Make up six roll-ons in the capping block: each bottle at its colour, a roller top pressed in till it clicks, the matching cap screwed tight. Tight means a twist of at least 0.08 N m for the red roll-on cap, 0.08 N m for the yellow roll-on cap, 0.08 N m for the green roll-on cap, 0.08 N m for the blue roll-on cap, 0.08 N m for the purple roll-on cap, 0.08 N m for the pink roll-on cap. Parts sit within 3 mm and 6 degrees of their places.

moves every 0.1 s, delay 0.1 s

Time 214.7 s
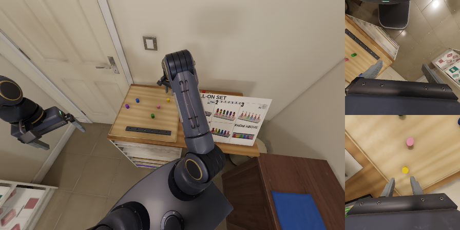C555 R495663415500600500415500552042e507563349 L404606303500600500419500442110e418533227 E465555

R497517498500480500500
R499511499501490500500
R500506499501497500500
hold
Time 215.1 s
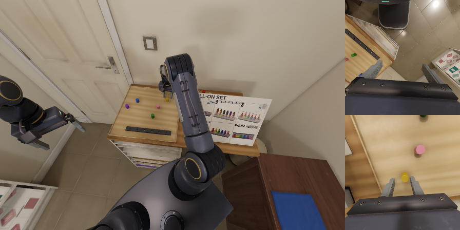C555 R493671414500600500403500522042e507567352 L404606303500600500419500442110e418533227 E465555

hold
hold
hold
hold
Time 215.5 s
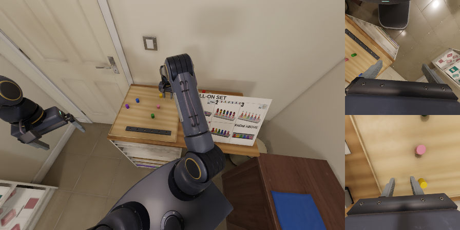C555 R493672414500600500402500522042e507567352 L404606303500600500419500442110e418533227 E465555

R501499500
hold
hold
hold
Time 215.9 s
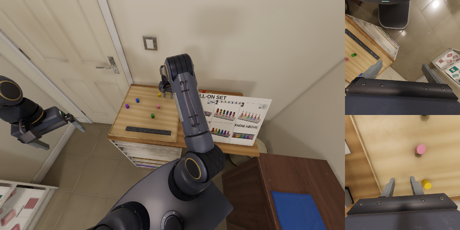C555 R493672415500600500402500522042e507567352 L404606303500600500419500442110e418533227 E465555

R493491505
R483485513500501500500
R471489522
R464496528500501500500
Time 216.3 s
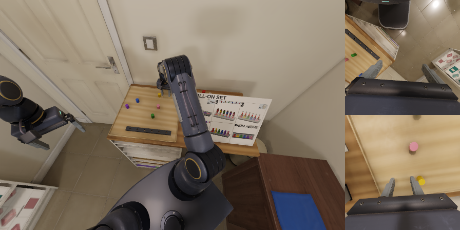C555 R489669418500600500403500522042e506569353 L404606303500600500419500442110e418533227 E465555

R469504524
R480509515500501501500
R491509507
R498506501
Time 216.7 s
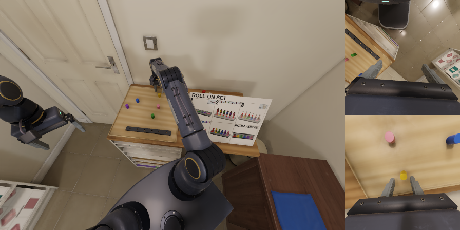C555 R476671428500600500403500524042e500584357 L404606303500600500419500442110e419533226 E465555

R500503499
hold
hold
hold
R500504499
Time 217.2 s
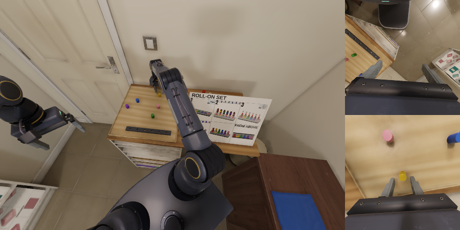C555 R476672428500600500403500524042e499586358 L404606303500600500419500442110e418533227 E465555

R500510498
R500515498
R500518498
R500513499
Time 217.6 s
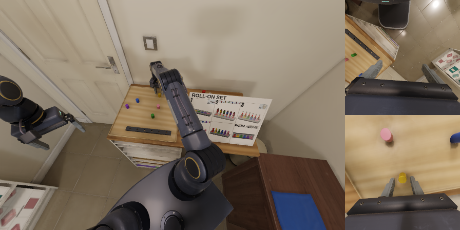C555 R476675428500600500403500524042e499588359 L404606303500600500419500442110e418533227 E465555

R500505499
hold
R501499499
hold
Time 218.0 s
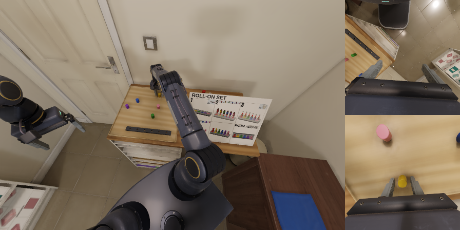C555 R475680428500600500403500524042e499590359 L404606303500600500419500442110e418533227 E465555

R501499499500500500460
R500499499500500500460
R500499499500500500460
hold
R501499499500500500469
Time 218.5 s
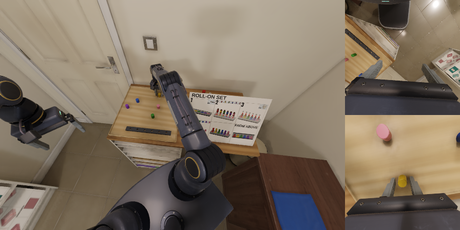C555 R475680428500600500403500524031e499590359 L404606303500600500419500442110e418533227 E465555

hold
hold
R500499498
hold
R500499499
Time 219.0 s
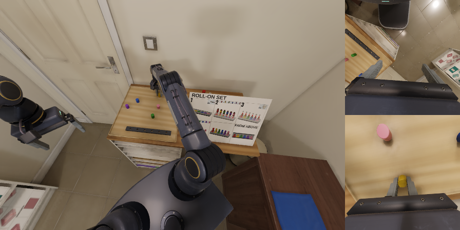C555 R476680428500600500403500524022e499590359 L404606303500600500419500442110e418533227 E465555

hold
hold
hold
R501487499500491500500
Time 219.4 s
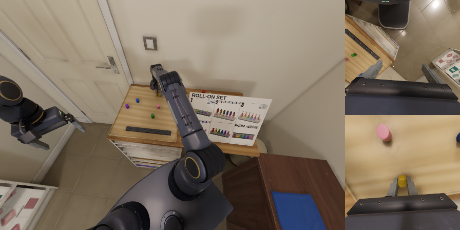C555 R475680428500600500403500524022e499590359 L404606303500600500419500442110e418533227 E465555

R503474499500480500500
R509461498500468500500
R518454496500460500500
R531455495500457500500
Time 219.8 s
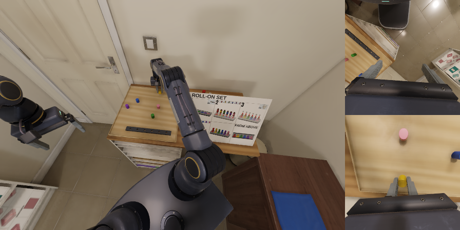C555 R478668428500600500401500488022e501584358 L404606303500600500419500442110e419533226 E465555

R544462494500456500500e528466492
R553473493500455500500
R556483492500456499500
R559491492500455499500
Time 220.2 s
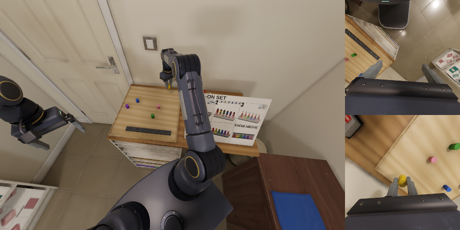C555 R498654425500600500430500429022e514568355 L404606303500600500419500442110e418533227 E465555

R558496492500456500500
R561498492500455500500
R560498492500456500500
R560499492500456500500
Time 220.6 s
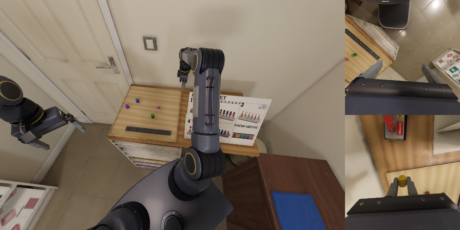C555 R524652422500600500490500401022e531561352 L404606303500600500419500442110e418533227 E465555

R558499492500457500500
R559500492500456500500
R558500492500456500500
R554501493501459499500
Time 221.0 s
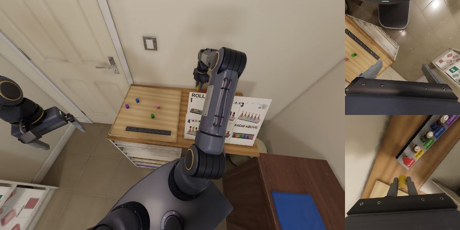C555 R550652419500600499553500415022e547560349 L404606303500600500419500442110e418533227 E465555

R546502494501465500500
R536505494500472500500
R524508496500481500500
R512508498500490499500
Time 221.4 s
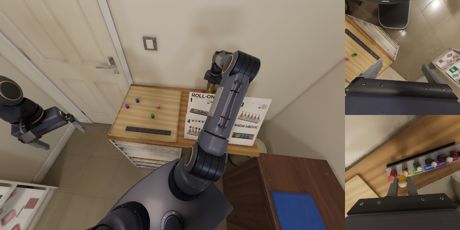C555 R568655417500600500586500450022e558563347 L404606303500600500419500442110e418533227 E465555

R503507498
R499505498
hold
hold
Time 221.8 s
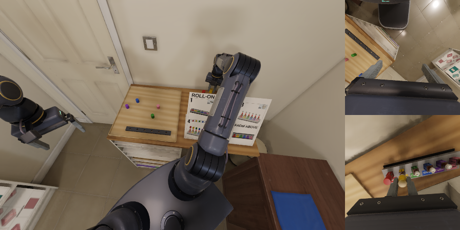C555 R570658417501600500589499454022e560565347 L404606303500600500419500442110e418533227 E465555

R500499499
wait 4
R499498498
hold
hold
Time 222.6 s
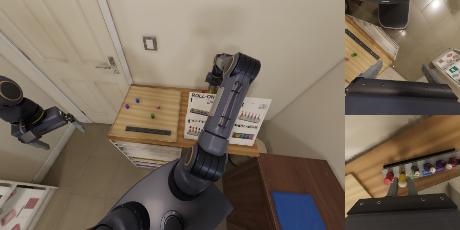C555 R570658417501600500589499454022e560565347 L404606303500600500419500442110e418533227 E465555

hold
R500502499500495501500
R500505499501490501500
R500509499501489500500
R500511499500489500500
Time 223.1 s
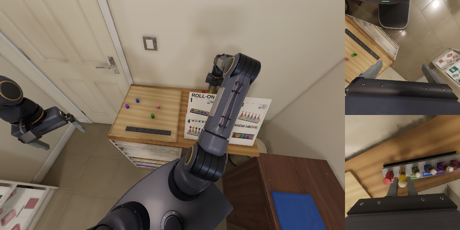C555 R570658417500600500591500459022e560565348 L404606303500600500419500442110e418533227 E465555

R500511498500489500500
R500509498500490500500e508508501
R500504499500494500500e509506499
Re505504500
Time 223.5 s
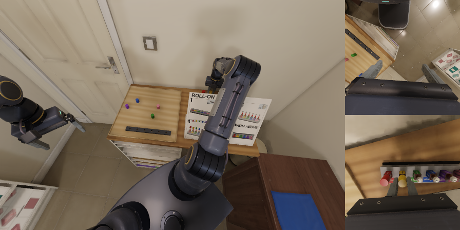C555 R570663417500600500597500474022e562568348 L404606303500600500419500442110e418533227 E465555

R500502499
hold
R500501499501503500500
R500501499501518500500
